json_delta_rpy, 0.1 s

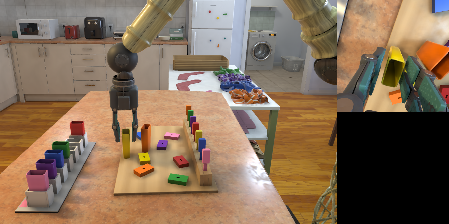R 668 -580 87, 0 0 -100, -83 56 0, 36. Base. Camera 1112 126 454, -62 -71 -34, -75 66 1

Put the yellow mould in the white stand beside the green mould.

{"arm": {"grip": 0.19}}
